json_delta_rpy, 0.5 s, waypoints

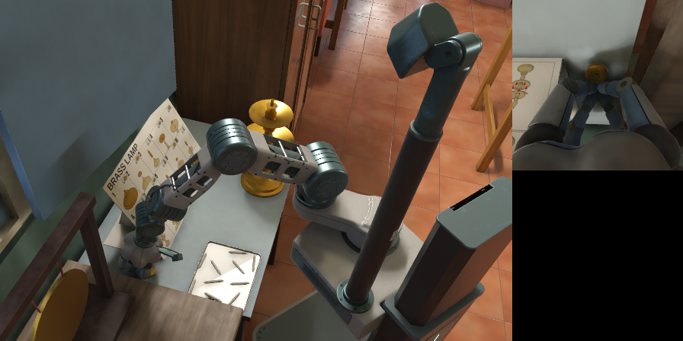R 394 530 22, 21 13 -97, 5 99 15, 8, tips 0 -14 158, 14 0 157, 0 13 158, -14 0 157. Base. Camera -376 748 1217, 55 -43 -72, -56 -83 7

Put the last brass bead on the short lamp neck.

{"arm": {"position": {"x": -34.2, "y": -34.9, "z": -0.3}, "rotation": {"roll": -4.8, "pitch": 0.9, "yaw": 6.7}, "thumb": {"thumb_x": 0.0, "thumb_y": -0.4, "thumb_z": 0.1}, "index": {"index_x": -0.3, "index_y": 0.0, "index_z": 0.3}, "middle": {"middle_x": 0.0, "middle_y": 0.2, "middle_z": 0.1}, "ring": {"ring_x": -0.2, "ring_y": 0.0, "ring_z": 0.1}}}
